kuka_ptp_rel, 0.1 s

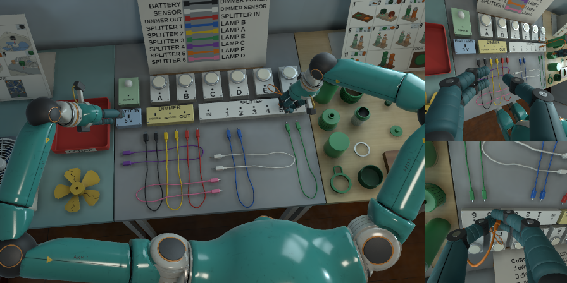R joints 142 65 -119 99 -56 59 129, 530 -151 139, 2 19 -98, -13 97 18, 0, tips 0 -8 144, 12 0 144, -12 12 147. L joints 88 114 -50 103 -47 71 -79, 480 366 277, 32 -47 -82, -16 -88 44, 21, tips 0 19 145, 12 -18 147, -12 -18 147. Torso joints 392. Base. Camera -16 144 1270, 37 -4 -93, -9 -100 0

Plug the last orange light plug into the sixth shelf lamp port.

R: PTP_REL {A1 0.97, A2 -0.55, A3 -1.97, A4 0.72, A5 -6.34, A6 -3.32, A7 3.04}
R: SET_thumb({thumb_x 0.0, thumb_y 2.7, thumb_z -1.5})
R: SET_index({index_x 0.0, index_y -2.1, index_z -1.0})
R: SET_middle({middle_x 0.0, middle_y -2.0, middle_z -1.5})
L: GRIP(21.1)
